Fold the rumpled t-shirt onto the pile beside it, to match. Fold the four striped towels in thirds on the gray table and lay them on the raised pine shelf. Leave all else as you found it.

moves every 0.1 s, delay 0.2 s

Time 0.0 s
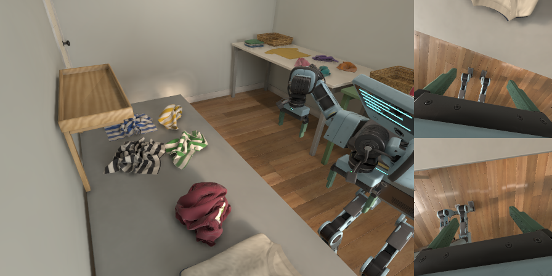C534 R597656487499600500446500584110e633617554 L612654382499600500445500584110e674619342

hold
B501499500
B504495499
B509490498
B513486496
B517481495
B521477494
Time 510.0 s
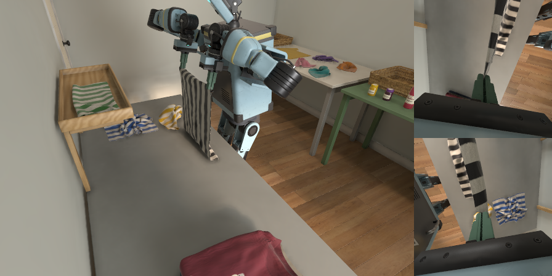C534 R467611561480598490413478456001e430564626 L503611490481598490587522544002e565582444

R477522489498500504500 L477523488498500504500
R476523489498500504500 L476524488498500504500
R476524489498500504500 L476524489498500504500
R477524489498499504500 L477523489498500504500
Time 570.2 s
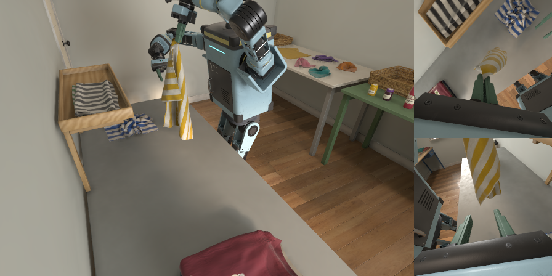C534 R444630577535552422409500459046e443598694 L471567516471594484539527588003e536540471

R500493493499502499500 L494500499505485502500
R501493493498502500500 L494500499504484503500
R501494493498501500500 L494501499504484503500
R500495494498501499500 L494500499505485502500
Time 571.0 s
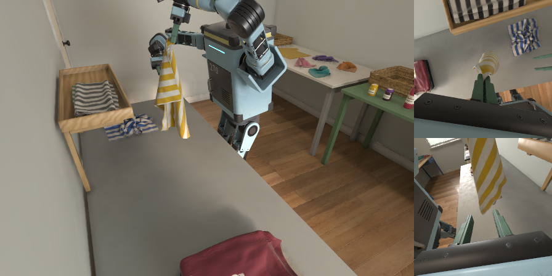C534 R444624571533548419407500462043e441598691 L465568515472595485494514599003e534538473

R501498494499501499500 L495501499504485503500
R501498493499501499500 L494501499504484503500
R502497493498501499500 L494500499505484502500
R502497493498502499500 L495500500505485502500
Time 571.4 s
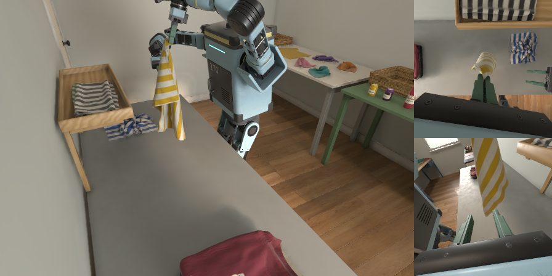C534 R445623568532546417407500464043e439598689 L463568514472595484471507595003e534537475

R502497493 L495500500505485502500
R502498493498501500500 L495500499505485502500
R502499494498501500497 L495501499505485502500e500496504
R502499494499501499500 L495501499505484503500e502495504
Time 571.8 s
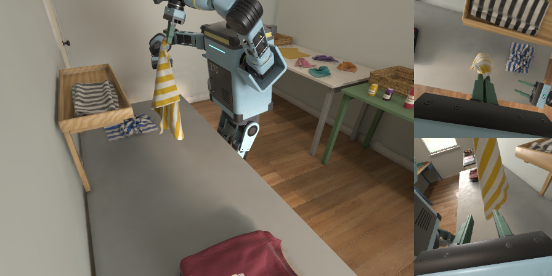C534 R446622565531543415406500465043e438598687 L461568514473595485450499586003e533537476

R503498494499501499500 L495500500504484503500
R503500493498501499500 L495501499504485502500
R503500493498501500500 L495501499505485502500
R503500493499501500500 L495502499505486502500
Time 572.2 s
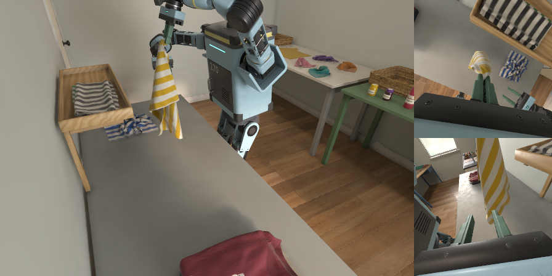C534 R447621562530541414406500467040e437598686 L459569514473595485431491572003e533535477

R503499493499502500500 L496503499504487501500
R504501493498501499500 L496505499503488501500
R504503494498501499497 L496507499503488501500
R503505493e494498495 L496509499504488501500
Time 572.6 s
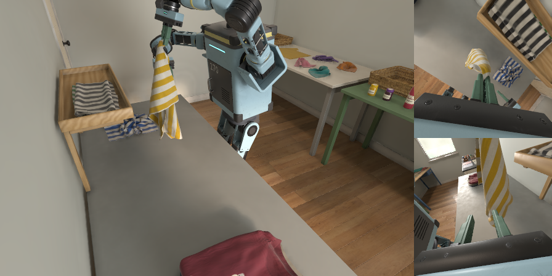C534 R449621559529539413405500469040e436598684 L457570513473595486419486557003e532535478

R503505493499501500500 L496511499504488501500e499499502
R504506492498502500500 L497513499504487501500
R504503492498502500500 L498509500503488502500
R504507493499501499500 L497514499503488501500
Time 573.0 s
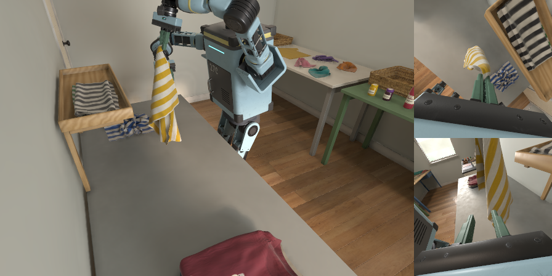C534 R450623556527537411404499471037e434597681 L455574513475596487410482540002e531535478

R503509493499501499500 L496515499504488501500
R504509492498501500500 L496514499504487501500
R505507493498501500500 L496513499503488501500
R503504496 L498508500502493501500
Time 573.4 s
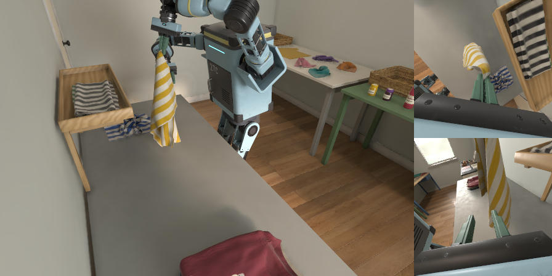C534 R452627553526535410404500472037e432598678 L453580512475596487405478521002e530537478

hold
R500500500
hold
hold
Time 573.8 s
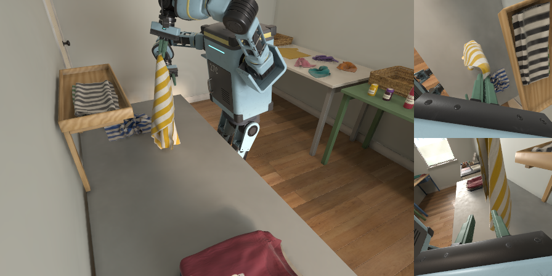C534 R452628551525534409404500473037e431597677 L453582512475596488404477515002e530537477

hold
hold
hold
hold
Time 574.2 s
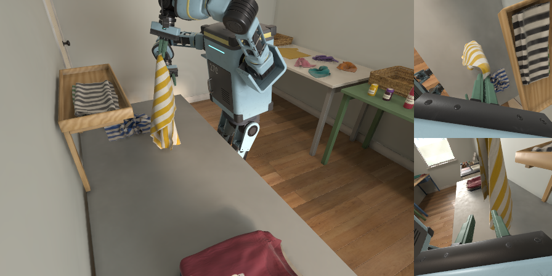C534 R452628551526534409404500473037e431597677 L453582512475596488404477515002e530537477

hold
hold
hold
hold
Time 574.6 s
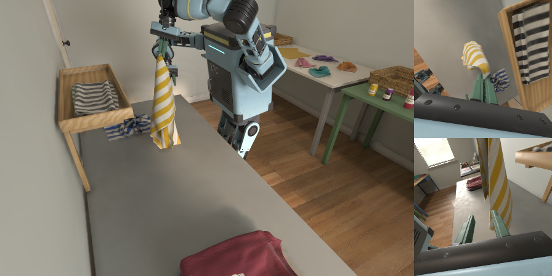C534 R452628551526534409404499473037e431597677 L453582512475596488404477515002e530537477

hold
hold
hold
hold
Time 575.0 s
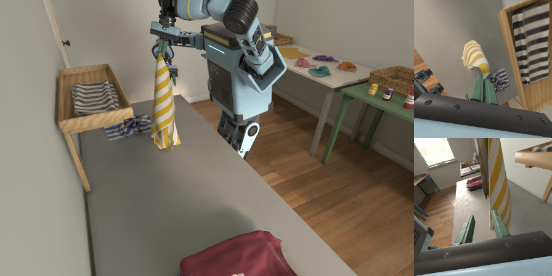C534 R452628551526534409404499473037e431597677 L453582512475596488404477515002e530537477

hold
hold
hold
hold
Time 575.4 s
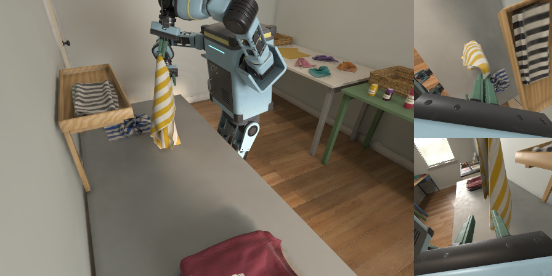C534 R452628551526534409404499473037e431597677 L453582512475596488404477515002e530537477

hold
hold
R502503493500501499497
R508504486499500499500e490474478
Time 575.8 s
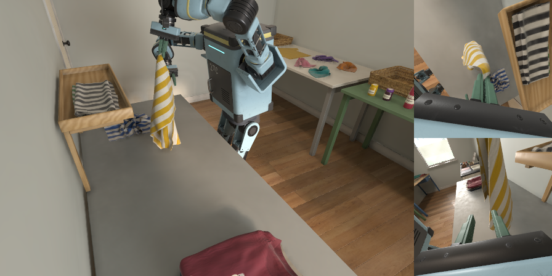C534 R452628551526534409404499473037e431597677 L453582512475596488404477515002e530537477

R508505483498501499497e489455467
R504508481499503500500e491451460
R503510479499505500500
R505511477499504500500
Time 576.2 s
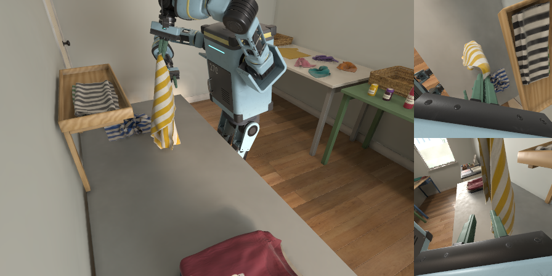C534 R455630544524532408403500475031e428582664 L453582512475596488404477515002e530537478

R506510476499503500496
R507509475499503499500
R508509475498504499500
R508509475498504500500
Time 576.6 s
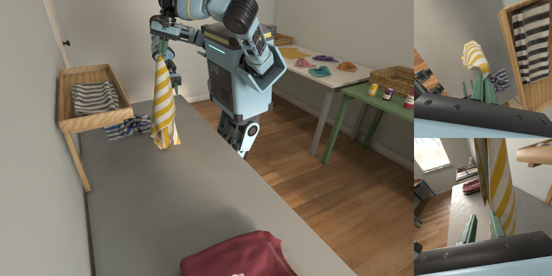C534 R457634534519530407402500480027e426575644 L453583512475596488404477515002e530537477

R508509476498503500500
R505506484499502500500
R503503494
hold
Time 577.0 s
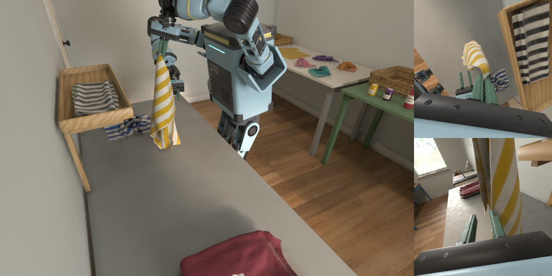C534 R461638524515527405401500484027e426575630 L453583512475596488404477515002e530537477

hold
hold
hold
hold
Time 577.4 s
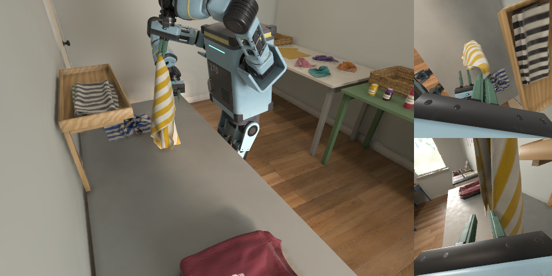C534 R461638524515527405401500485027e426575629 L453582512475596488404477515002e530537477

hold
R500501493500500499497
R501502485
R501503483
R501503484
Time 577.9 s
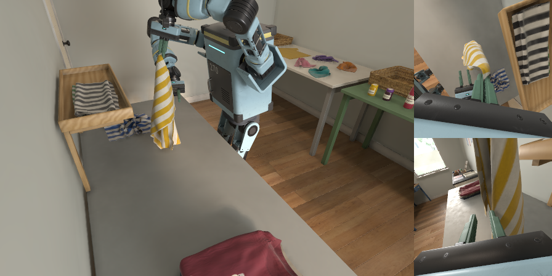C534 R461638522515527405401501485024e426576627 L453582512475596488404477515002e530537477

R501503487
R501502490
R500501493
R500501495
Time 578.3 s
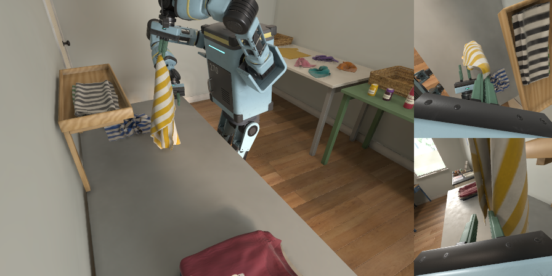C534 R461640516515527405401501485024e427577621 L453582512475596488404477515002e530537477

hold
hold
R500499500500500500491
hold
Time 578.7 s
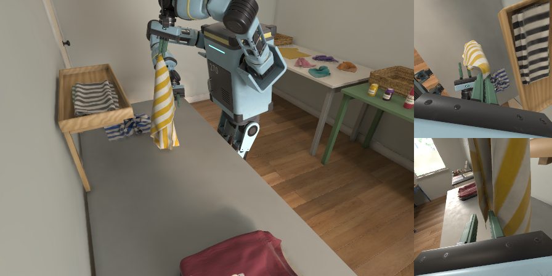C534 R461640514515527405401501485024e427577620 L453582512475596488404477515002e530537477

hold
hold
R500500500500500500493
hold
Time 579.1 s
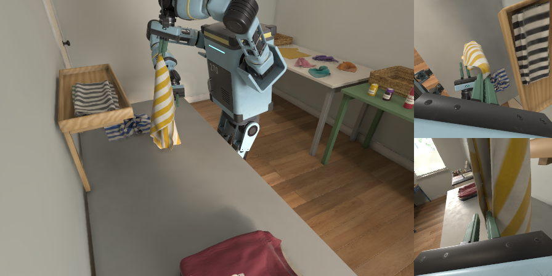C534 R461640514515527405401501485015e427577620 L453582512475596488404477515002e530537477

R500500500500500500493
hold
hold
hold
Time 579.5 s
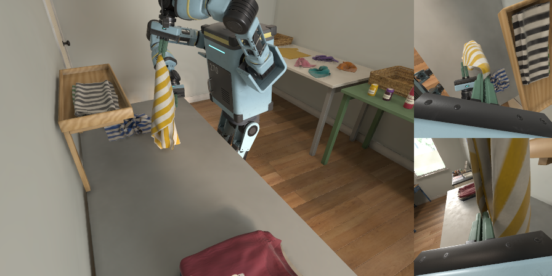C534 R461640514515527405401501485002e427577620 L453582512475596488404477515002e530537477

hold
hold
hold
hold
